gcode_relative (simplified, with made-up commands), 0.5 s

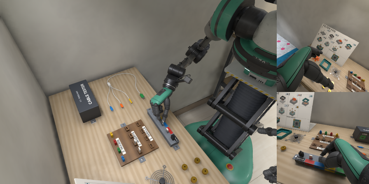R 477 -147 52, 26 51 -82, 96 -25 15, 0, tips 16 43 124, 17 55 126, 7 45 63, -10 43 56, -22 41 51. L 470 193 284, 45 -66 -60, -81 -59 4, 96, tips 15 12 123, 21 -106 124, 4 -106 125, -13 -107 122, -28 -104 102. Base. Camera 847 171 737, -42 -55 -73, -78 63 -2

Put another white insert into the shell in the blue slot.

T1 G91 G1 X-1.3 Y0.1 Z-6.7 A0.0 B0.0 C0.0 S0.2
T1 M100 (thumb) -1.6 -1.6 2.1
T1 M100 (ring) 0.1 -0.1 -0.9
